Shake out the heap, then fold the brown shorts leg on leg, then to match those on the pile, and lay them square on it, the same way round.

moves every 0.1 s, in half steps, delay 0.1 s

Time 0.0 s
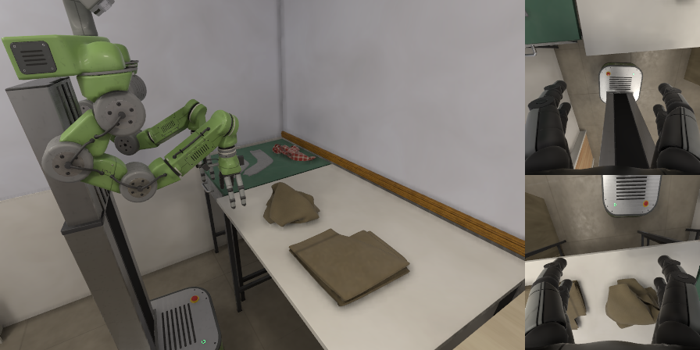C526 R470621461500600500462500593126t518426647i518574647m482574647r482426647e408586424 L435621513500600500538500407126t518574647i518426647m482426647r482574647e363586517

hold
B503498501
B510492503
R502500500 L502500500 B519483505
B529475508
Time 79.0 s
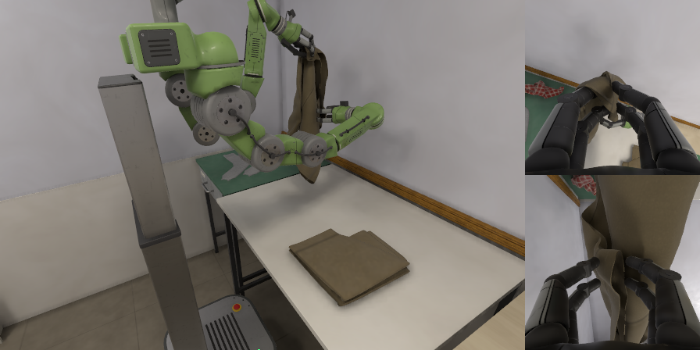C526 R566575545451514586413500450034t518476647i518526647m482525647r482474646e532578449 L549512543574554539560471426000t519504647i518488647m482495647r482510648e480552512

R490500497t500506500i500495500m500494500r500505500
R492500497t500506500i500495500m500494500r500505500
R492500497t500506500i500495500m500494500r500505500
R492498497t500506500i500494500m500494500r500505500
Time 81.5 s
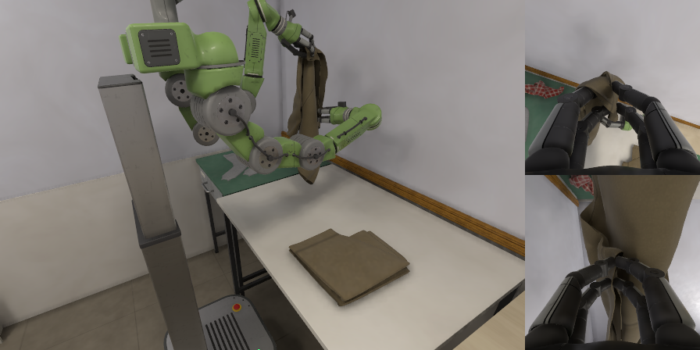C526 R564576545451514586413500450000t518499646i518509647m482506648r482492647e531579448 L549512543574554539560471426000t519504647i518488647m482495647r482510648e480552512

hold
hold
hold
hold
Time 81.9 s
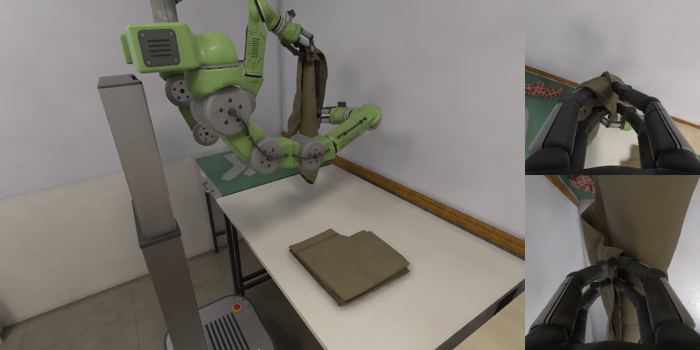C526 R563576545451514586413500450000t519500645i518510648m482506648r482492647e531580448 L549512543574554539560471426000t519504647i518488647m482495647r482510648e480552512

hold
Rt499524484
hold
Ri500459472
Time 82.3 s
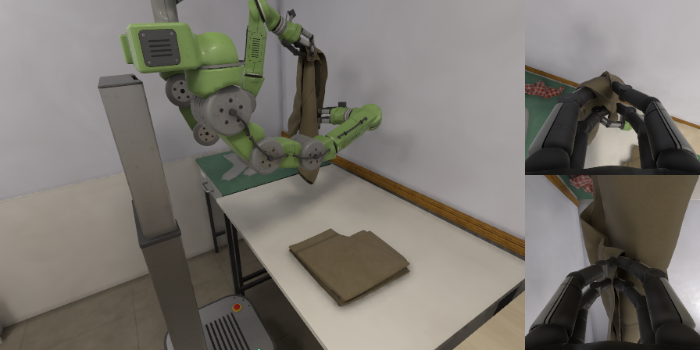C526 R564576544451514586413500450000t519500645i518511648m482506648r482492647e531580448 L549512543574554539560471426000t519504647i518488647m482495647r482510648e480552512

hold
hold
hold
hold
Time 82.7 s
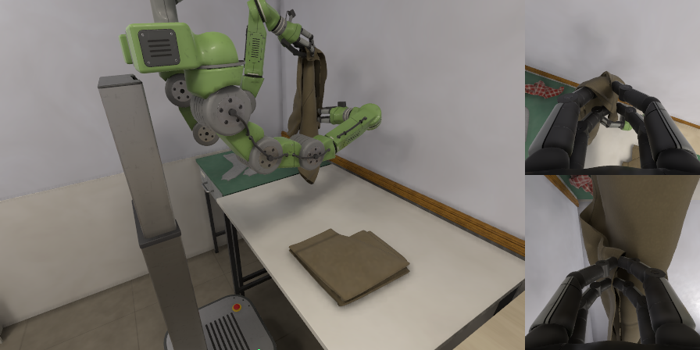C526 R563576545450514586413500450000t519501644i518511648m482506648r482492647e531580448 L549512543574554539560471426000t519504647i518488647m482495647r482510648e480552512

hold
hold
hold
hold
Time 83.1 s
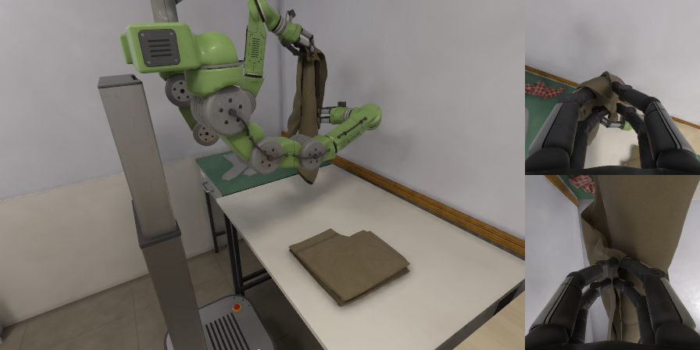C526 R563576545451514586413500450000t519501644i518512649m482506648r482492647e531580448 L549512543574554539560471426000t519504647i518488647m482495647r482510648e480552512

hold
hold
hold
hold
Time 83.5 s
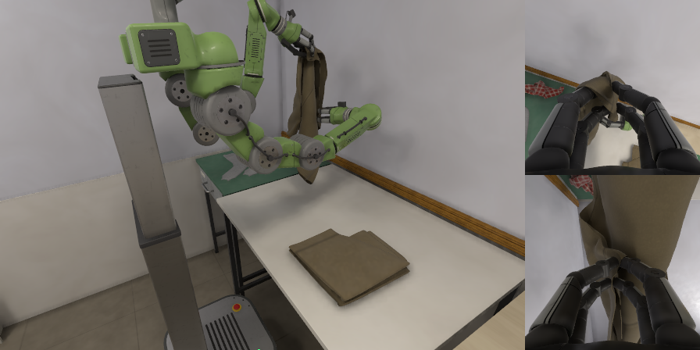C526 R563576545451514586413500450000t519501644i518512649m482506648r482492647e531580448 L549512543574554539560471426000t519504647i518488647m482495647r482510648e480552512

hold
hold
hold
hold
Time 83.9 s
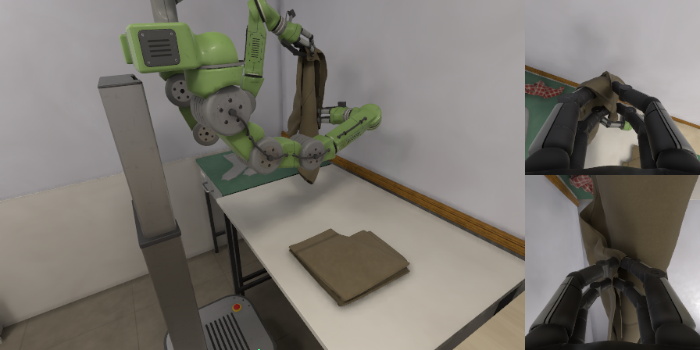C526 R563576545451514586413500450000t519501644i518512649m482506648r482492647e531580448 L549512543574554539560471426000t519504647i518488647m482495647r482510648e480552512

hold
hold
hold
hold
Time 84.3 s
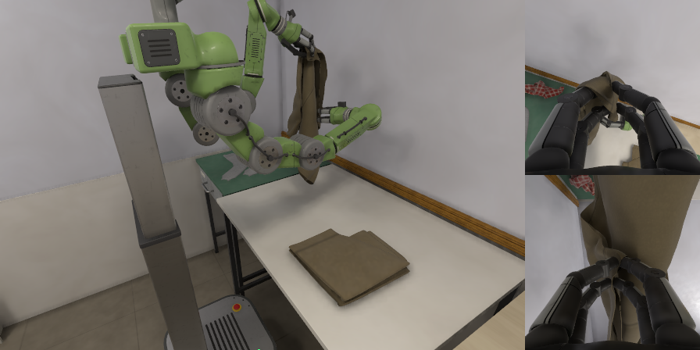C526 R563576545451514586413500450000t519501644i518512649m482506648r482492647e531580448 L549512543574554539560471426000t519504647i518488647m482495647r482510648e480552512

hold
hold
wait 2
R499498494
R502496488
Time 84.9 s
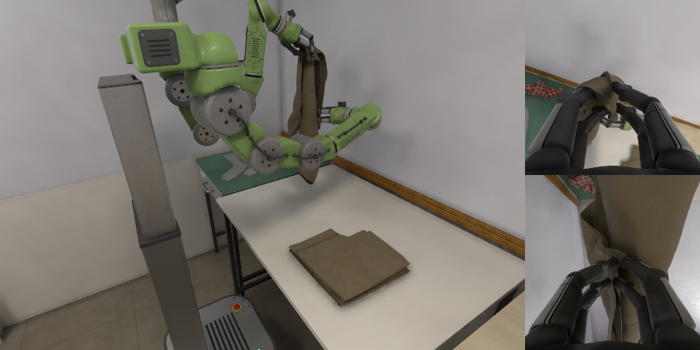C526 R563576545451514586413500450000t519501644i518512649m482506648r482492647e531580448 L549512543574554539560471426000t519504647i518488647m482495647r482510648e480552512

R508496481
R511496478
R511494476
R511494474
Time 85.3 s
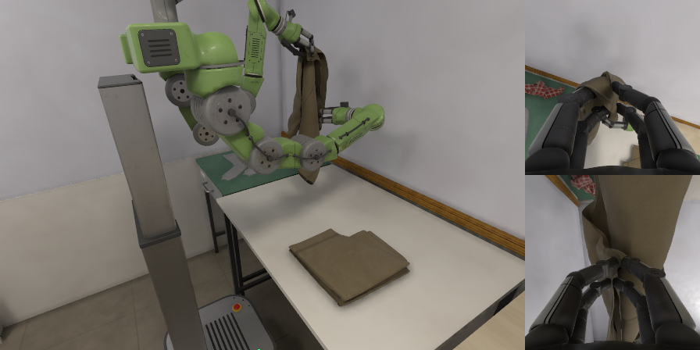C526 R566575541451514586413500450000t519501644i518512649m482506648r482492647e532580447 L549512543574554539560471426000t519504647i518488647m482495647r482510648e480552512

R511494474
R509494477
R508494481
R504496485
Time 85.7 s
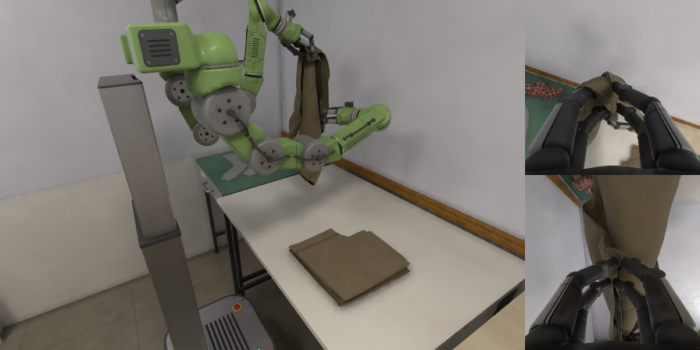C526 R569574536451514586413500450000t519501644i518512649m482506648r482492647e533579444 L549512543574554539560471426000t519504647i518488647m482495647r482510648e480552512

R499496492
hold
hold
hold
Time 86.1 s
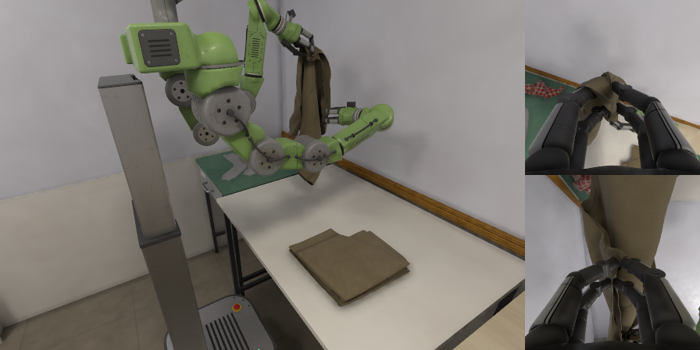C526 R569574534451514586413500450000t519501644i518512649m482506648r482492647e533579444 L549512543574554539560471426000t519504647i518488647m482495647r482510648e480552512

R498498498
hold
hold
hold
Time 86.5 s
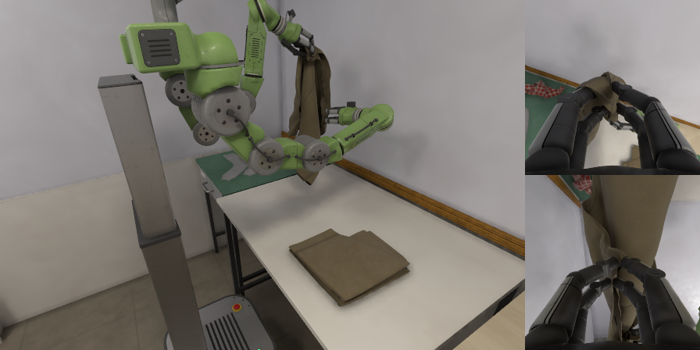C526 R569574534451514586413500450000t519501644i518512649m482506648r482492647e534579444 L549512543574554539560471426000t519504647i518488647m482495647r482510648e480552512

hold
hold
hold
hold
